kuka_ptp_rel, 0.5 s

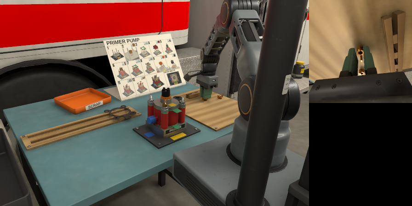R joints 26 47 84 0 49 -112, 540 -229 28, 0 0 -100, 100 -6 0, 16. Torso joints 509. Base. Camera -316 539 466, 80 -46 -39, -49 -87 1

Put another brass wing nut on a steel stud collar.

PTP_REL {A1 -0.01, A2 -0.02, A3 0.04, A4 0.00, A5 -0.05, A6 -0.04}
GRIP(0.0)
